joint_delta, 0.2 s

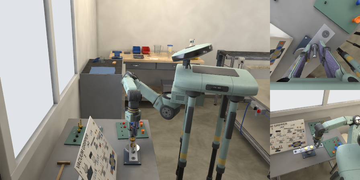R joints 21 114 -68 129 -58 91 150, 428 255 119, 0 0 -100, -61 -80 0, 23. Torso joints 616. Base. Camera 183 1428 860, 19 -91 -36, -98 -21 4

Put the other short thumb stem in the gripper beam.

R481456516501478540337512 B500500500
